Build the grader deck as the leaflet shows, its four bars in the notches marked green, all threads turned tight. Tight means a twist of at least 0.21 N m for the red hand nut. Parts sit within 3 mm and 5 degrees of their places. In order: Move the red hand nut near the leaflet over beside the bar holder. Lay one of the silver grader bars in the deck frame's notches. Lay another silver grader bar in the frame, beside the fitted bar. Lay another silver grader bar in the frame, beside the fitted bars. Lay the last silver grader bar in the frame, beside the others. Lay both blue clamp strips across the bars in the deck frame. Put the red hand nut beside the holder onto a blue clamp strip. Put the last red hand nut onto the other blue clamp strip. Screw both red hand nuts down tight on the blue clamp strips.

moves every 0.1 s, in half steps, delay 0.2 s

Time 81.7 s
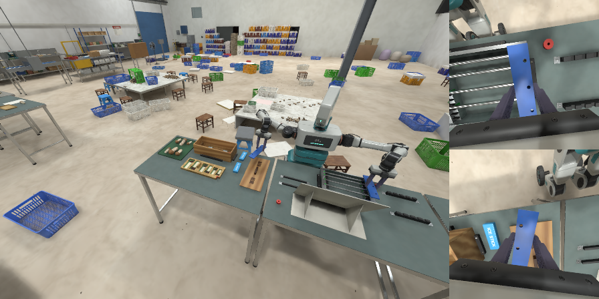C536 R578720551490599489576500435049e590671631 L757728446500600500592500460049e815680490

L500512500
L500516500
L500518500
L500516500
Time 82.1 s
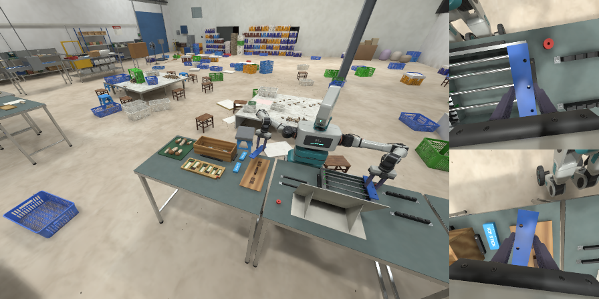C536 R578720551490599489576500435049e590671631 L757730446500600501591500459049e814680489

L500518500e502500501
L500518500e503500503
L500518500e503502503
L500516500
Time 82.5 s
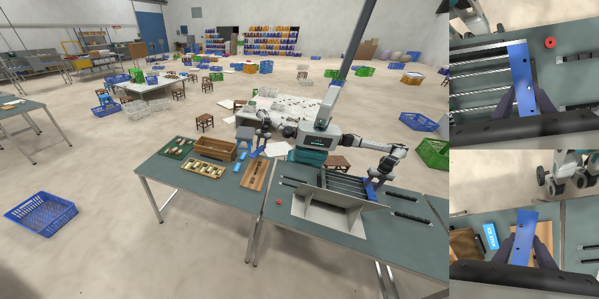C536 R578720550490599489576500435049e590670631 L757734446500600501591500459049e815681490

L500508500
L500502500
hold
hold
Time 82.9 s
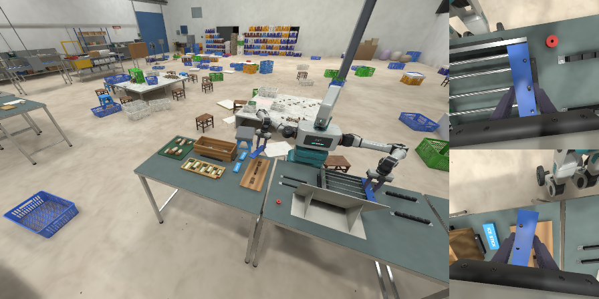C536 R578720551490599489576500435049e590670631 L757737446500600501591500459049e816682490

R496502483500498500500
R493504462500496500500
R491510431500492500500
R495514408499488502500
R511512411499488502500
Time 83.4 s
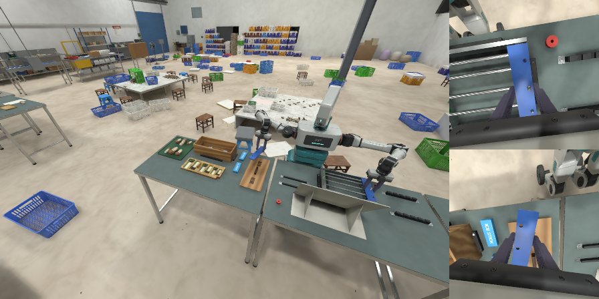C536 R577720545491599489577500436049e586670627 L757737446500600501591500459049e816682490

R528508426499492502500e435586392
R537506437497494500500e447614379
R545506449498494499500e463596385
R554502460500494500500e481540412
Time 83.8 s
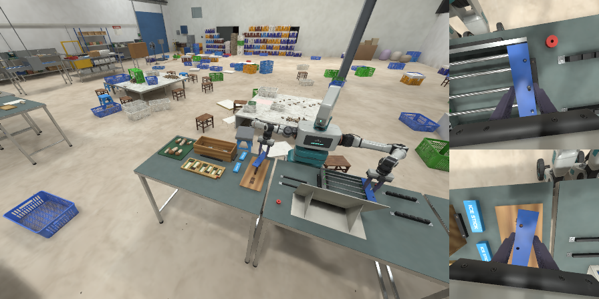C536 R581723527491599488582501442049e570683605 L757737446500600501591500459049e815682490

R562500466499494502500e491502431
R572502467498494499500e494492437
R590502464500492497500e497492415
R607500460498492499500e506484393
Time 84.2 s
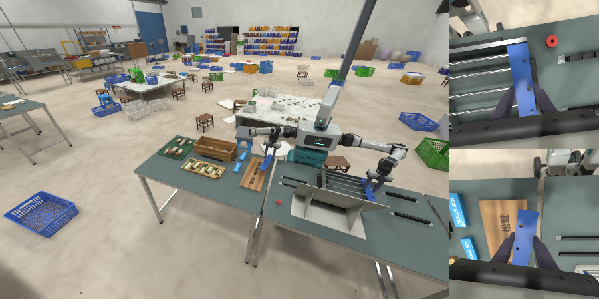C536 R593724519491599487584501446049e565695585 L757737446500600501591500459049e815682490

R613500459498492499500e513470391 Le498500499
R615500460498492499500e522448399
R615502460500494497500e531436404
R615502460500494497500e542424409
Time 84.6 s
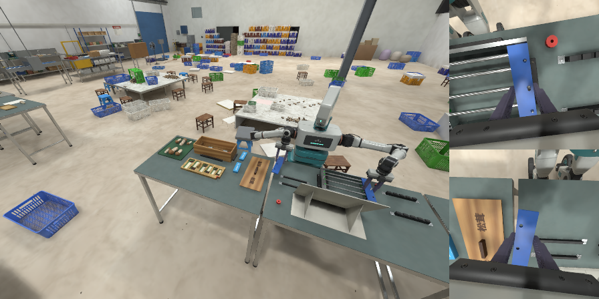C536 R616724510492599487587501450049e567691563 L757737446501600501591500459049e815682490

R613500459500492497500e554420414
R613500459497492497500e564440412
R615500457497494497500e573464407
R616502458498494496500e585474409
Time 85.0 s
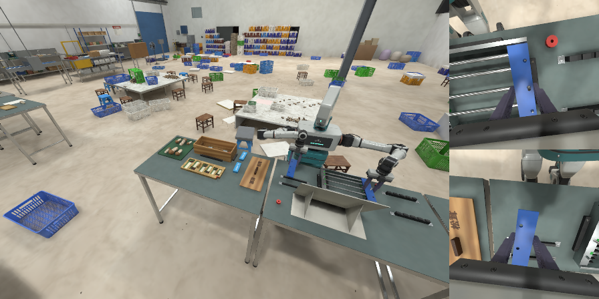C536 R640724502492599487589502455049e576675542 L757737446500600501591500459049e815682490

R616502458500494497500
R616502458498494496500
R616504458
R615508460500496497500
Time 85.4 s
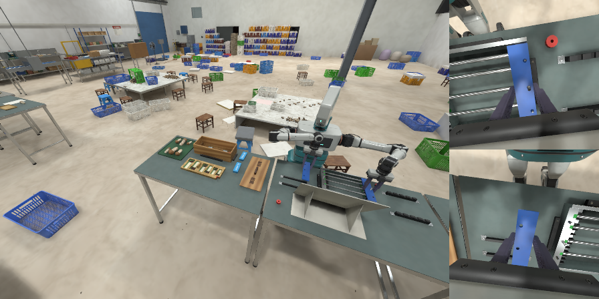C536 R665725493492599487591501459049e595668522 L757737446501600501591500459049e815682490

R611508462
R597508465
R569506476497500497500 L500500500
R540502485
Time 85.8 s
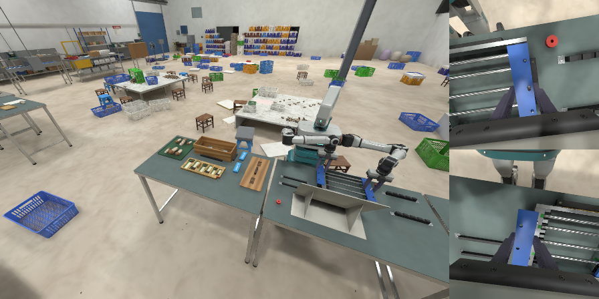C536 R689727485493599487592502460049e617666510 L757737446500600501591500459049e815682490

R518500492
hold
hold
R500498500
